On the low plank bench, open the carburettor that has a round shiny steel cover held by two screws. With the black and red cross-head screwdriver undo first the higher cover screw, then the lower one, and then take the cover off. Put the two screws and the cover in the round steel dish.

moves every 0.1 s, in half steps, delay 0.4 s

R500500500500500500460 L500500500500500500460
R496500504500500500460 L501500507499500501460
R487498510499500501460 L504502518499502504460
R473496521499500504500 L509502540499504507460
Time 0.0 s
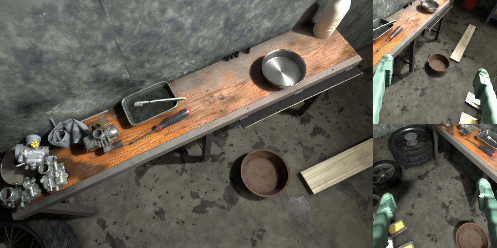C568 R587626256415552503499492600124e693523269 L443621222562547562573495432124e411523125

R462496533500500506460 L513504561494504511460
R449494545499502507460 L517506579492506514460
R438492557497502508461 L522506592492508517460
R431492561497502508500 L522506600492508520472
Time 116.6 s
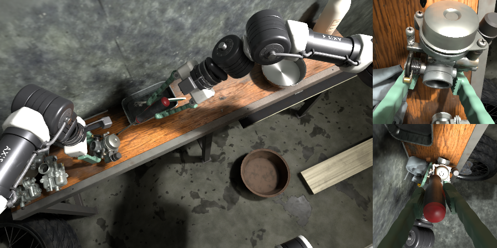C568 R469661327422560481545531416026e603622333 L415698307497600499521500402042e412594240

R500502500421560481500
R500502500422560479500e490524493
R499500501422560479500
R499498501424562481500
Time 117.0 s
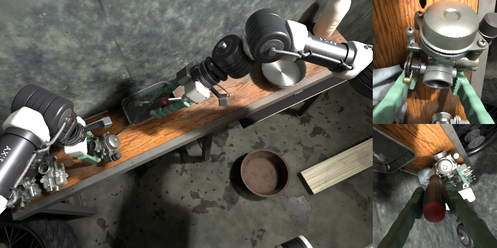C568 R469661327422560481507478403026e601628332 L415698307497600499521500402042e412594240

R500500500436550485500
R500502500467524493500
R500500500492506497500
R500500500
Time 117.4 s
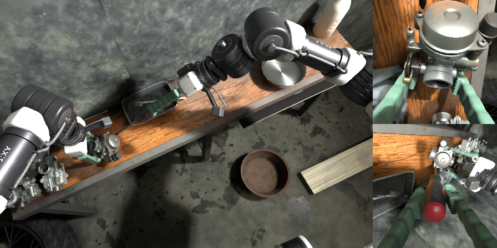C568 R469661327423560481457428446026e598634330 L415698307497600499521500402042e412594240

R500500500500500500500
R497502503
R496506504
R494508503
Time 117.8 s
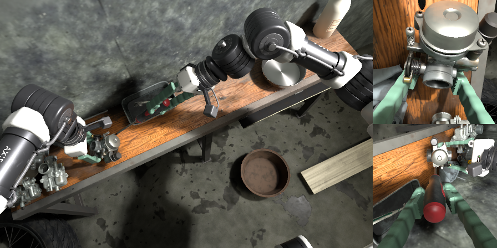C568 R469661327423560481446421471026e597637329 L415698307497600499521500402042e412594240

R494506500
R496504499
R496504499
R494504497516490504500
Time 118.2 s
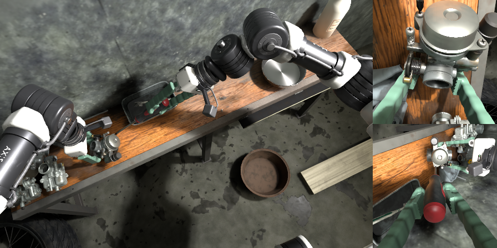C568 R468661327423560481446421471026e596637329 L415698307497600499521500402042e412594240

R493504499545466511500e507480507
R494504500569446518500
R494504500576440519500
R494502497579440519500
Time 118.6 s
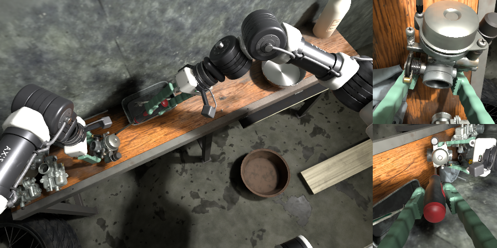C568 R468662327423560481446421471026e596638329 L415698307497600499521500402042e412594241

R493502496582438519500
R492502497582436519500e506464508
R493502496582436519500e506462508
R494504494584436521500e507466507
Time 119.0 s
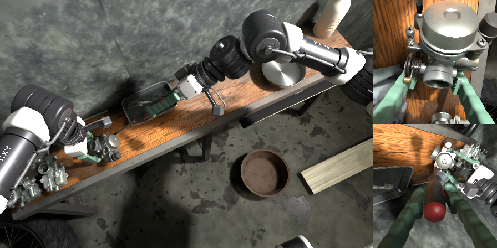C568 R467662327422560481478445420026e598633331 L415698307497600499522500402042e412594240

R494504494584436521500
R496506499581436521500
R494504494582436519500
R497504494584436521500
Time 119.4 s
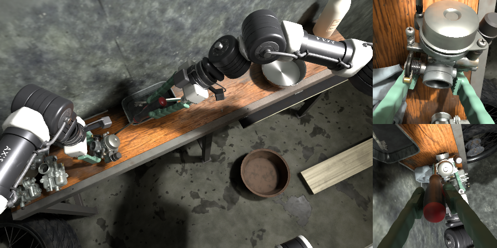C568 R467661327422560481526503403026e600626332 L415698307497600499522500402042e412594240

R497506494584436521500e501462504
R496504496582436519500
R496504496582436519500
R497506494584436521500
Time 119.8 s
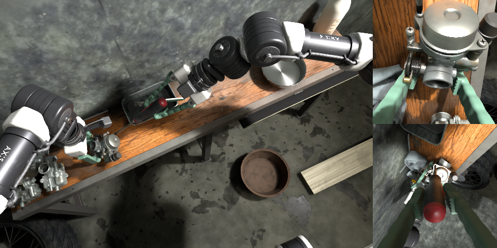C568 R467661326422560481559560446026e602619334 L415698307497600499522500402042e412594241

R499508496584436521500
R496506499582434519500e493460499
R494506500582434519500
R496506499582436519500
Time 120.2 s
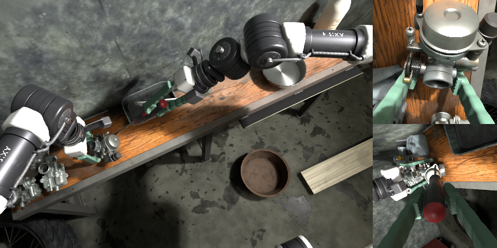C568 R467662326422560481557580521026e603611334 L415698307497600499522500402042e412594240

R497508497584436521500
R497508497584436521500e491460494
R496506499582436519500
R497502500572444515500
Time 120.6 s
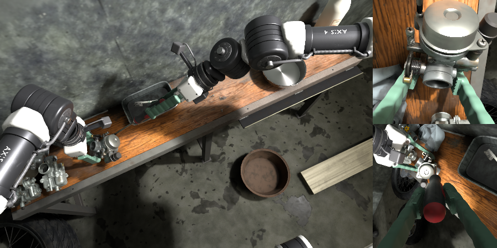C568 R468662326422560481519552583026e603604334 L415698307497600499522500402042e412594240

R503498500542468508500
R510496501503498500500
R508492503460530489500
R503496500432552483500
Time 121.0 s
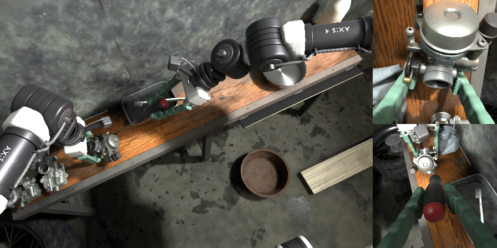C568 R468662326422560481476500597026e602596333 L415698307497600499522500402042e412594241

R500500500421562481500e506532506
R500500500418564481500
R497496497419564479500
R496496501419562479500
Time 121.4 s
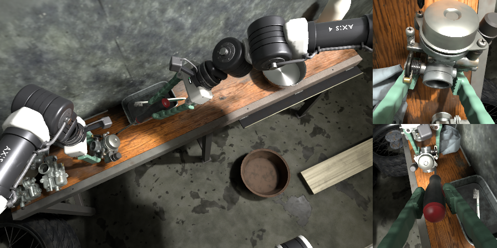C568 R469661326423560481478503598026e603594333 L415698307497600499521500402042e412594240

R497498503419562479500e499530501
R500500500418564481500
R497498500419564479500
R497498503419562479500
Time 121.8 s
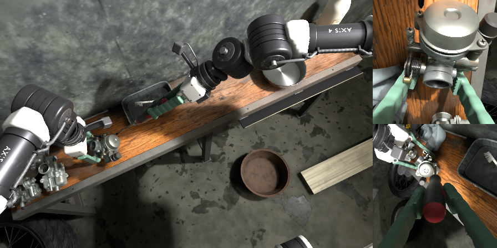C568 R469661326422560481522553582026e604602334 L415698307497600499521500402042e412594240

R497498503419562479500e497532497
R500502503418564481500
R499500501419564479500e497530497
R500502503419562479500
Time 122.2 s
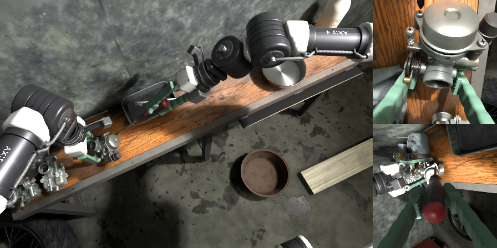C568 R468660326423560481560580509026e604610335 L415698307497600499521500402042e412594240

R499500504419562479500
R500502503418564481500e493530496
R503504500418564481500
R501502501419562479500
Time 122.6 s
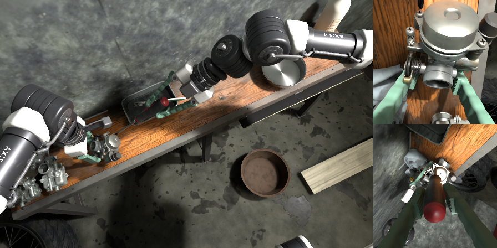C568 R468660326422560481559558444026e603617334 L415698307497600499521500402042e412594240

R499500501419562479500
R499500501419562479500
R500502503419562479500e494528492
R501504501421562481500
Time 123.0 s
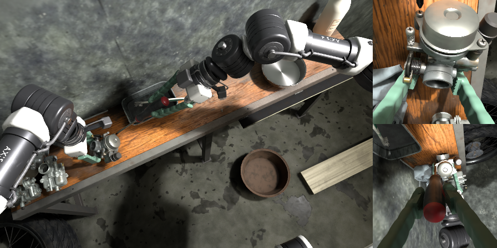C568 R469661327422560481519493402026e602624333 L415698307497600499521500402042e412594240

R500502497424560481500
R501502499428556482500
R501502501455534489500
R500500500484512496500
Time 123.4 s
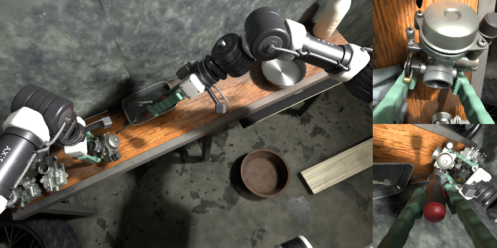C568 R469661327423560481470439427026e599631331 L415698307497600499521500402042e412594240

hold
hold
R497502500e501496501
R494504500e501496501
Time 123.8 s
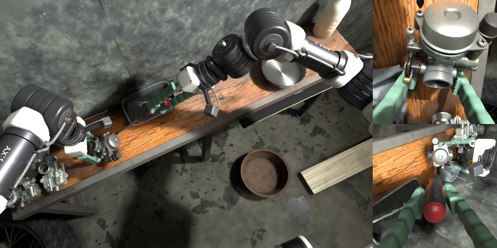C568 R469661327423560481446421471026e597636329 L415698307497600499521500402042e412594240

R494504500
R494504500
R494504500
R494506500504496501500
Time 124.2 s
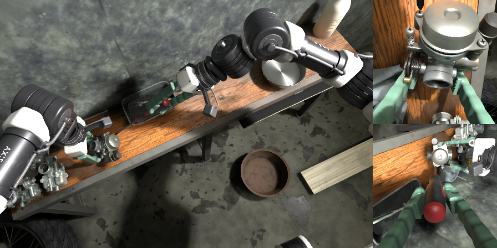C568 R469661327423560481446421471026e597636330 L415698307497600499521500402042e412594240

R497506497533476510500
R496504499562452517500
R494504500576440519500
R493502499582436519500e504464510
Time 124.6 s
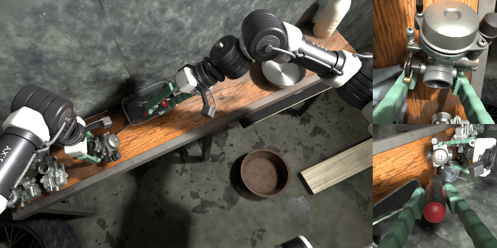C568 R468662327423560481446421471026e596636330 L415698307497600499522500402042e412594240

R494502497584436521500
R493502496584436521500
R492502497582436519500
R493502496582436519500e504462507
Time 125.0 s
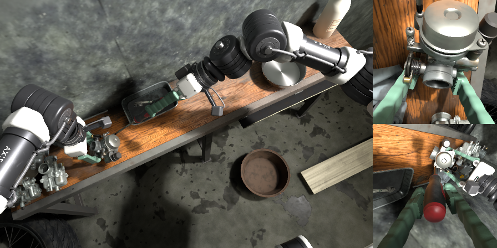C568 R468662327422560481474441423026e598633331 L415698307497600499522500402042e412594240

R496504496582436522500e510466507
R496506496582436522500
R496504496584436521500
R496504493584438521500
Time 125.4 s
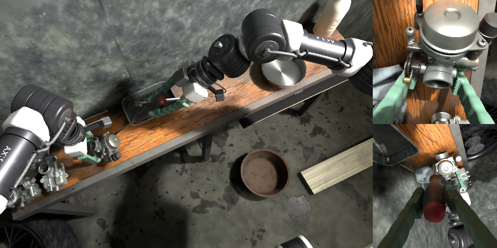C568 R467661327423561480523498403026e599625333 L415698307497600499522500402042e412594240

R496506493584438521500e503464503
R496506496584436521500
R496504496582436519500
R496504496582436519500
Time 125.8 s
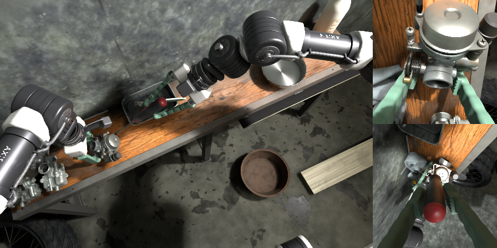C568 R467661327422560480556550434026e601618334 L415698307497600499522500402042e412594240

R497508497582436522500
R497508497582436522500e501464499
R497506497584436521500
R496506499582436519500
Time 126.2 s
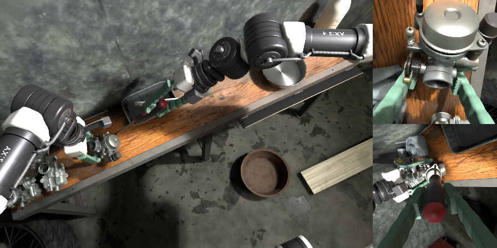C568 R467661326423560481559580515026e602610334 L415698307497600499522500403042e412594240

R496506499582436519500
R497508497584436521500
R497508497584436521500e489464494
R497506500579438519500e484460493
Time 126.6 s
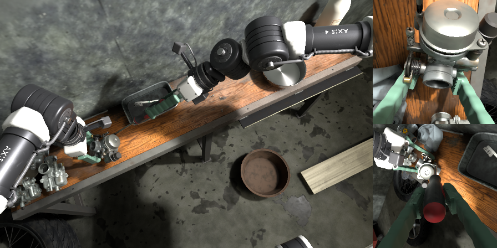C568 R468662326422560481523555580026e603602334 L415698307497600499522500402042e412594240

R501500501551460511500
R507494501516488501500
R508494503473520493500
R503494500439548485500
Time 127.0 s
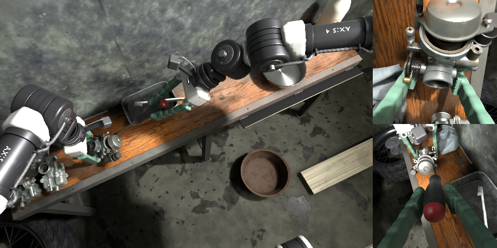C568 R468662326422560481474497597026e602595333 L415698307497600499522500402042e412594241

R499498501422560479500
R499498499419564479500
R500500500418564481500e510534504
R500500500418564481500
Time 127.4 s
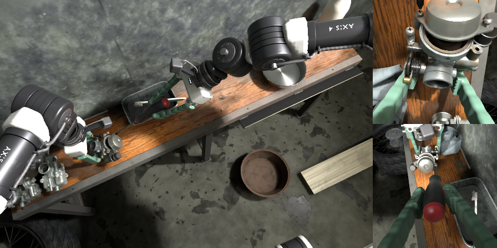C568 R469661326423560481475498597026e602592333 L415698307497600500521500402042e412594240

R497496503419562479500
R497498500419562479500
R497500500419562479500e496532501
R499500501419564479500
